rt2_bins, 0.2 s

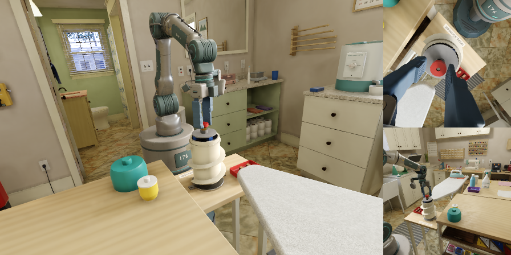R 475 -125 253, 0 -1 -100, -20 98 0, 44. Camera 947 -611 481, -71 62 -34, 68 73 -9

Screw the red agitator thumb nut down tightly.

0 122 125 128 128 129 220 129
